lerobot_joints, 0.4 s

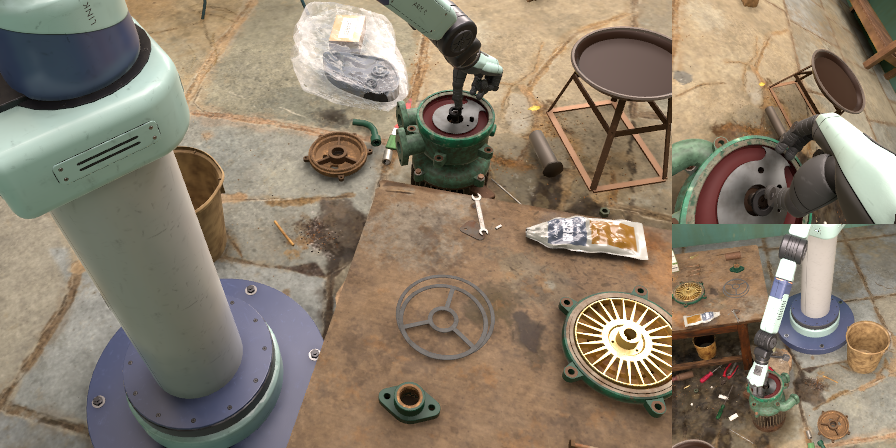R joints -7 115 -9 22 23 11 -14, 718 79 329, -8 -1 -100, 99 11 -8, 39, tips 15 20 125, 24 74 125, 7 74 126, -10 40 66, -22 39 60. Camera -54 -648 1187, 32 55 -77, 82 -57 -6
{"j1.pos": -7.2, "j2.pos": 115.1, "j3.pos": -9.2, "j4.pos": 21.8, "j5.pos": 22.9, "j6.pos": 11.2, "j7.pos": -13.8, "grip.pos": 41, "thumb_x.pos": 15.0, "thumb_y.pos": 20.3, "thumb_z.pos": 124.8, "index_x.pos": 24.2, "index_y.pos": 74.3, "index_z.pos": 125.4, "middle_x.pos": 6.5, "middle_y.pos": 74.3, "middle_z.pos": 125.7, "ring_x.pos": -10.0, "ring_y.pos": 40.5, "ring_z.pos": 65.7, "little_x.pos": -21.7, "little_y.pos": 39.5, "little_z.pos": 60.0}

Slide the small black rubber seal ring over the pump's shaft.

{"j1.pos": -7.1, "j2.pos": 113.6, "j3.pos": -7.5, "j4.pos": 24.8, "j5.pos": 22.8, "j6.pos": 8.8, "j7.pos": -15.6, "grip.pos": 35, "thumb_x.pos": 14.7, "thumb_y.pos": 24.4, "thumb_z.pos": 124.4, "index_x.pos": 24.2, "index_y.pos": 71.8, "index_z.pos": 125.4, "middle_x.pos": 6.5, "middle_y.pos": 71.3, "middle_z.pos": 125.7, "ring_x.pos": -10.0, "ring_y.pos": 40.4, "ring_z.pos": 66.0, "little_x.pos": -21.4, "little_y.pos": 39.5, "little_z.pos": 60.1}
